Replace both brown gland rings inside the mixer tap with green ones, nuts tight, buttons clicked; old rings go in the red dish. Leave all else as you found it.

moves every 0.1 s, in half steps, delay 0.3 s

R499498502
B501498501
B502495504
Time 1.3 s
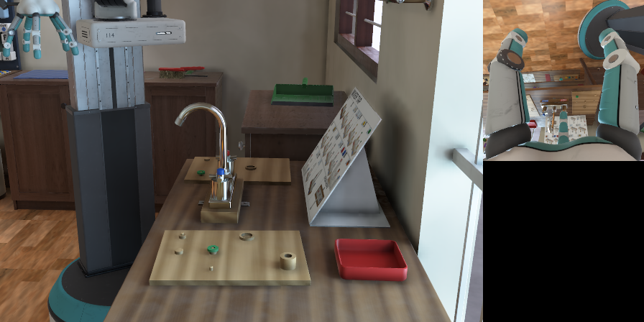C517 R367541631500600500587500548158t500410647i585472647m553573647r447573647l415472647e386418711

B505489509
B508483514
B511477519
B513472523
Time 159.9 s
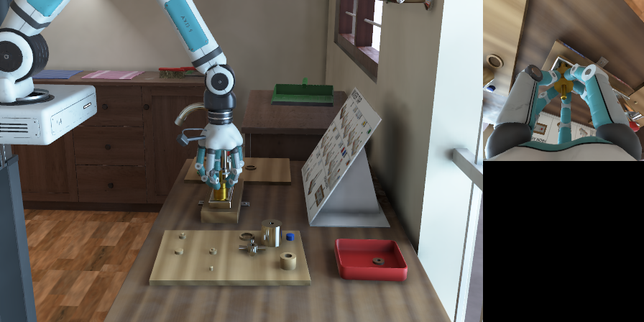C517 R487615577500600500544500590026t500479646i519489645m517513645r493519645l480502645e428468575

Rt500500499i501500500m500501500r499500500l500498500
R498492499t500498499i503499499m501503499r498501499l499497499
R498468499500496500500t500493500i508500500m502508501r493505500l492493500
R499440497500490500500t500488500i512500501m503512501r489507501l488488500
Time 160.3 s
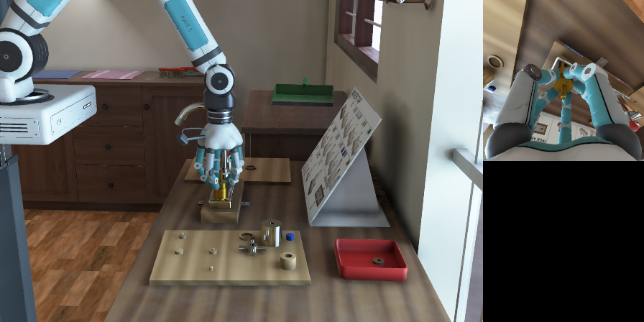C517 R487614577500600500545500589031t500476646i520487646m519514645r493522646l477503646e428468575

R503418491500486500500i511501501m502511501r490506501l489489500
R512418477500484500500t500494501i507502501m501508501r493504501l494493501
R533456448500482500500t500499501l498497501
R550500422502482501500l500499501
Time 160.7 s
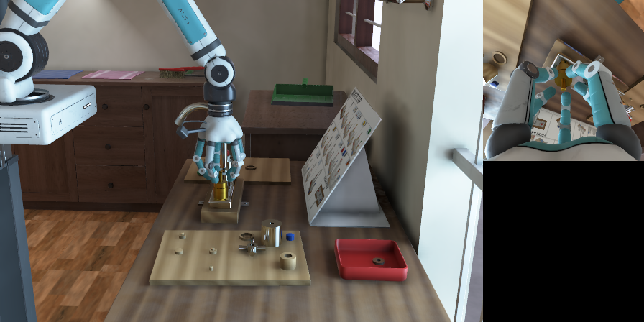C517 R487608577500600500542500591042t500470646i526487646m520520646r487525645l472497646e424465575

R558528410502482501500r499500500
R558536410500482500500i501500500r499500500
R555538413498482499500
R555538415499482497500
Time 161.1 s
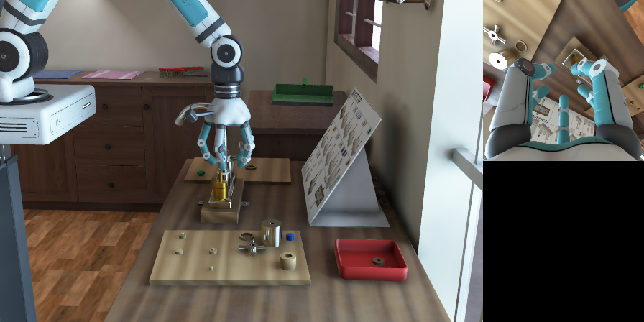C517 R494599567500600500530500595054t500464647i533489647m521528646r480529646l466490647e422464570

R555540415499482497500
R551540418499482497500
R542534434499486497500
R529522453500492500500
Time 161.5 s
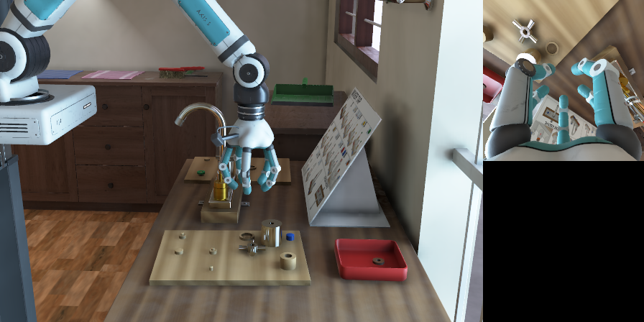C517 R506607548499600500517500599054t500465647i534489647m521528647r480529646l466490647e434474561

R513510475500496500500
hold
hold
hold
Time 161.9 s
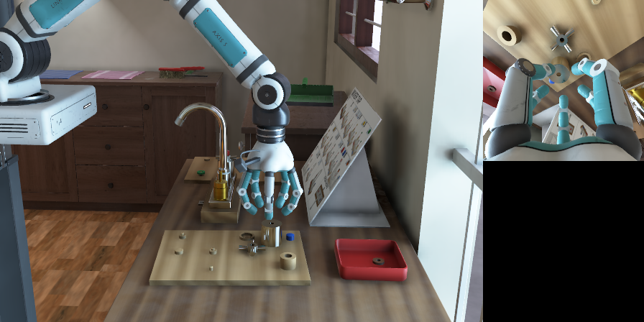C517 R515614534499600501507499600054t500465647i534489647m521528647r480529646l466489647e441485554

hold
hold
hold
R499498502
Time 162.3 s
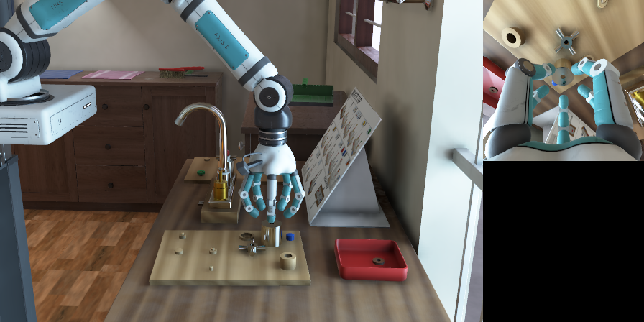C517 R516615533500600500506500600054t500465647i534489647m521528647r480529646l466489647e442485553

hold
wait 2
R500514500
R500530500
R500538500
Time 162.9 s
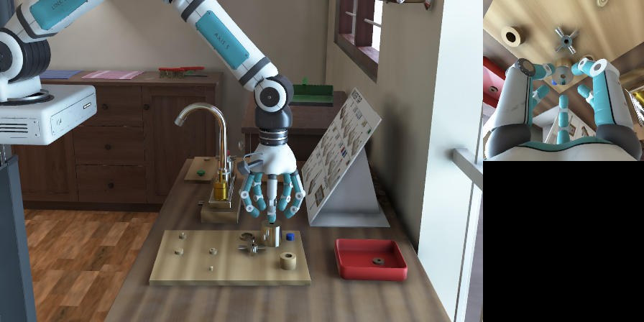C517 R516615533500600500506500600054t500465647i534489647m521528647r480529646l466489647e442485554

R498534499
R498524499
R496516499
R498506499
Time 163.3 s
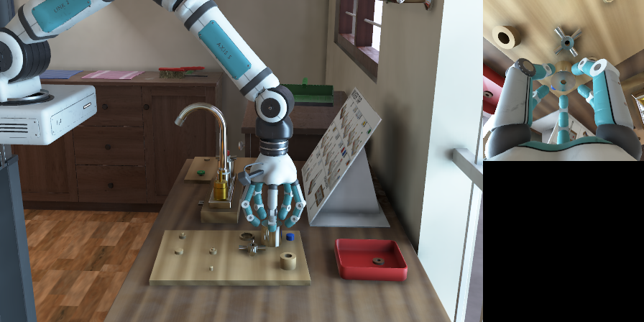C517 R517621533500600500506500600054t500465647i534489647m521528647r480529646l466489647e444489553

hold
hold
hold
hold
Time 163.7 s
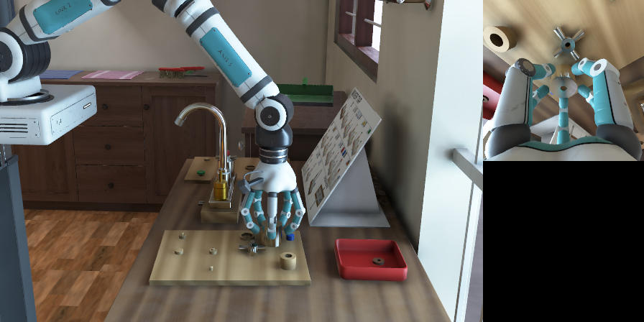C517 R517624533500600500506500600054t500465647i534489647m521528647r480529646l466489647e445491553

Rt500504500i497501500m497498500r501497500l504501500
R498498499498498499500t500506500i495502500m497497500r502496500l505501500
Rt500506500m497496500l505501500
Rt500506500i495502500m497496500r503496500l505501500
Rt500506500i495502500m497496500r503496500l505502500
Rt500504500i495502500m497496500l505502500
Rt500500499i499500500m500500499r500501500l505502500
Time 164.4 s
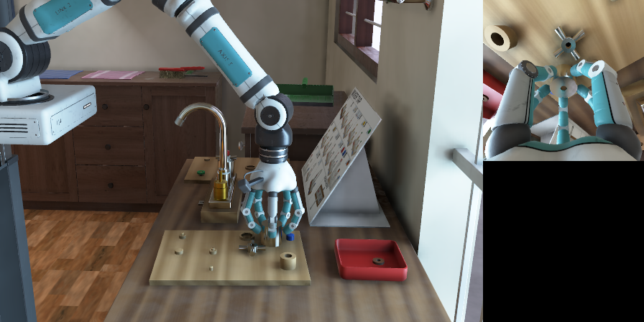C517 R517624533500600500505500600047t500470647i530490647m519526647r481526646l470490647e445491553

R496496501501498498500t500506497i494502497m496494497r504495497l506501497
R494480504t500512494i486504493m491487493r509488493l513504493
R489458513500500500500t500517493i479507489m487481490r513482490l520506489
R476438534t500517492i478507489m487481489r513482490l520506489
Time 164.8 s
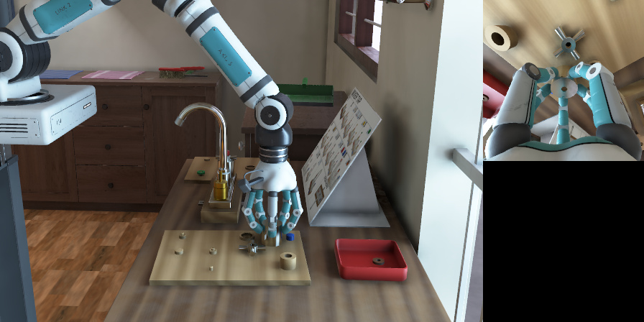C517 R517624533500600500505500600043t500472647i528491647m518525647r482524647l473492648e445491553

R460430556m487481489
R451428568i479506489
R447432573
R447436575
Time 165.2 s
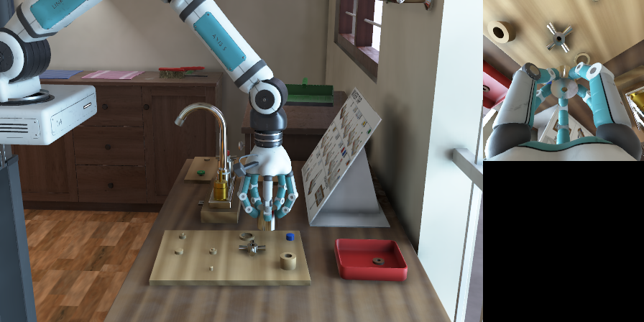C517 R513615538501600500505500600039t500474646i527492646m517524646r483523646l475492646e441484555

R447440575
R447442575
R446446577
R443452580
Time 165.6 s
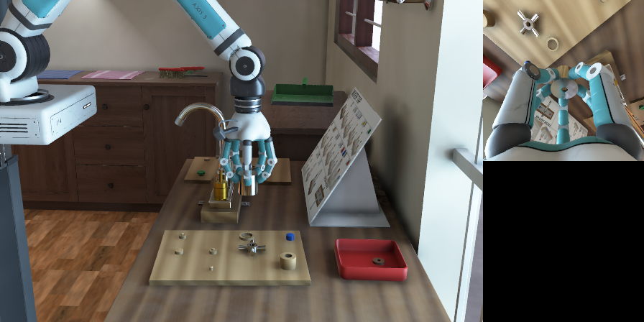C517 R502601554501600499505501600039t500474646i527492646m516524646r483523646l475492646e430470564

R444466578502502501500
R461516552
R481564523
R494572504
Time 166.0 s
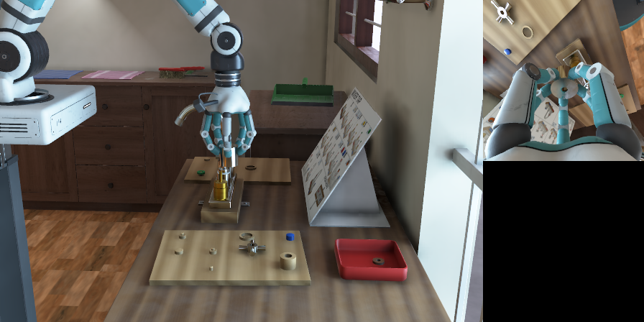C517 R491590571501600499505501600039t500474646i527492646m516524646r483523646l475492646e416460572

R498550499
R496522499
R496506499
Rt500516493m488480489r513484490l519507490
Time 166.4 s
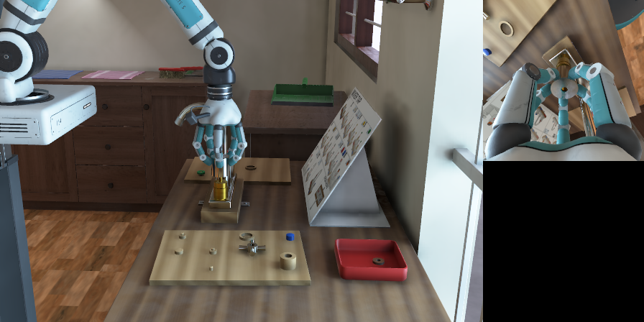C517 R487601577500600500506500600039t500474646i527492646m516524646r483523646l475492646e419461575

hold
hold
hold
R499496497
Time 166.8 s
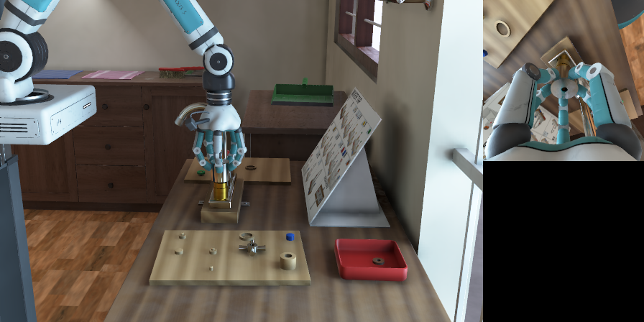C517 R487603577501600500506500600039t500474647i527492646m517524646r484523646l475492646e421463575

hold
R497498497
R497498497
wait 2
R499512496
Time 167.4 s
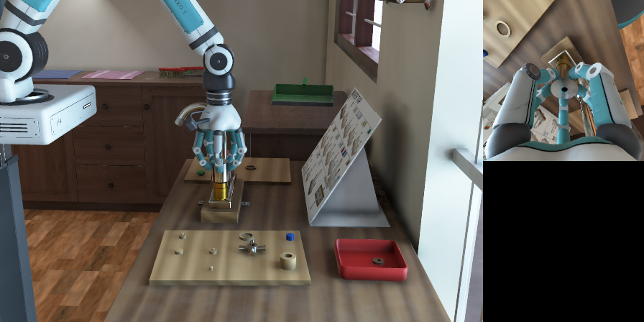C517 R487603577500600500506500600039t500474647i527492646m517524646r484523646l475492646e421463575

R500524494
R499524496
R499514497500500500500
R498508499
R496508499
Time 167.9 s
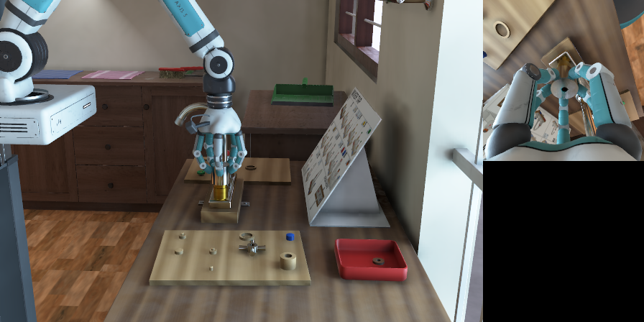C517 R487606576500600500505500600039t500474647i527492646m517524646r484523646l475492646e423464574

R497506497
hold
hold
hold
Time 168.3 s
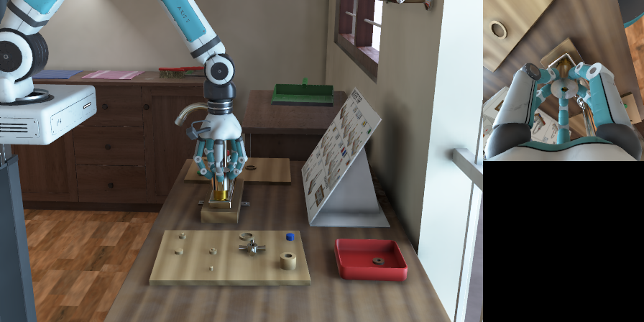C517 R487609576500600500505500600039t500474647i527492646m517524646r484523646l475492646e425465574

R498510499
R498524499
R498524499
R499516497
R499506497
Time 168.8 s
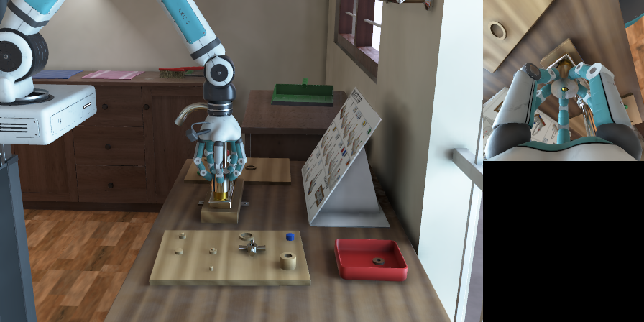C517 R487610576500600500505500600039t500474647i527492646m517524646r484523646l475492646e426466574

hold
hold
hold
Ri479507489l519505491
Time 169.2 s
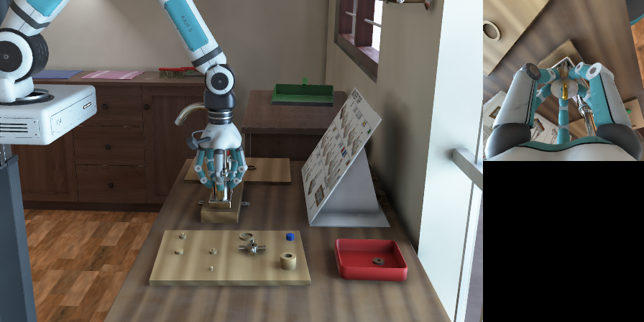C517 R487614576500600500505500600039t500474647i527492646m517524646r484523646l475492646e428468574

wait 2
Rt500511495i485505493m491486493r509488494l513504494
Rt500503498i495502498m497496498r503496498l504501498
Rt500499500i500499500m501500500r500501500l499500500
R498498499500498500500i501500500
Rm501500500r500501500
R496494499t500499500i501500500m500501500l500500499
R497470497t500497500i503499500m501503500r498502500l497499500
R499442497t500495499i504498499m502504499r497503499l495498499
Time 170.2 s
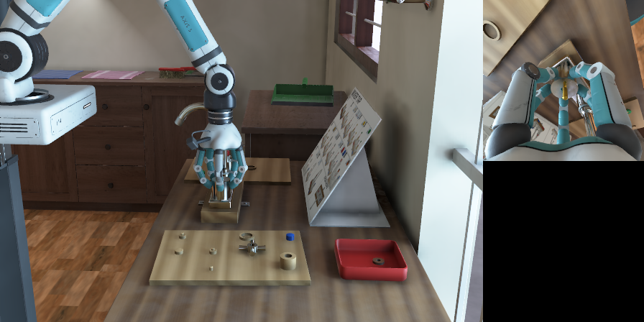C517 R487614576500600500505500600043t500472647i528491647m518525647r483524646l473492647e428468575

R501420492t500497500m502503500l496499500
R505418480t500497500i501499500m501500500r499501500l498499500
R516456448
R527502416m499498500
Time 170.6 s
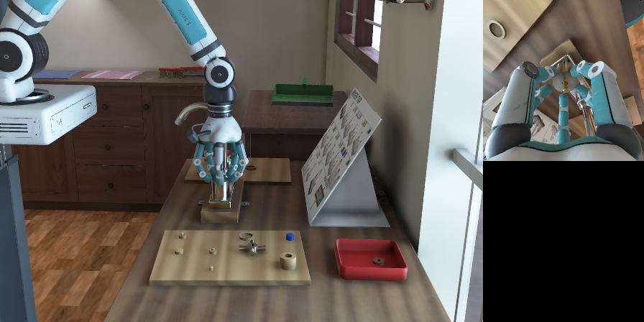C517 R487608576500600500505500600048t500470647i531490647m519527647r482526646l471491646e424465574

R532532401
R529540402
R528542406
R528542406
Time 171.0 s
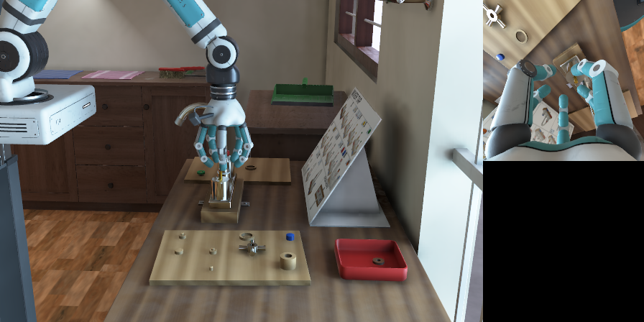C517 R491599566500600500505500600051t500467647i532490647m520527647r480527646l469490646e421463570

R527544408498502499500
R527546408
R529546409
R527544414
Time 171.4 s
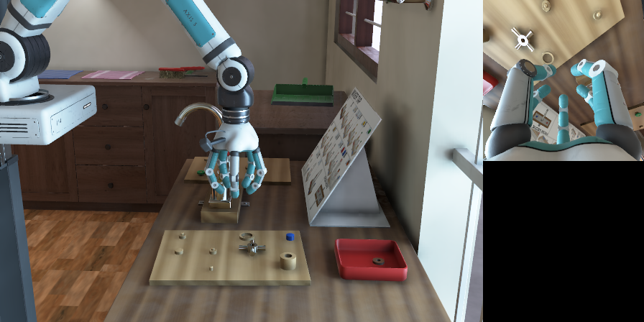C517 R497608546500600500505500600050t500467647i532490647m519527647r481527646l469490646e430471560

R520536431
R513524451
R506510477
R500502494
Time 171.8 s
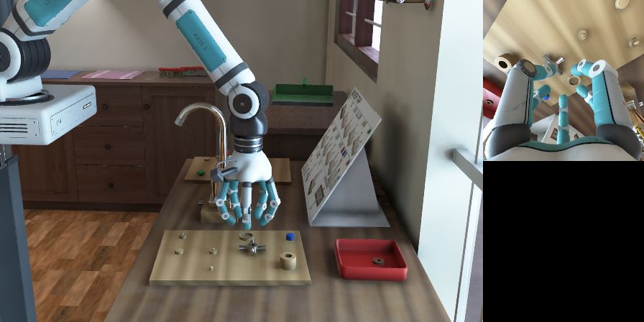C517 R504619526499600500505500600050t500467647i532490647m519527647r481527646l469490646e438482550

hold
hold
hold
hold
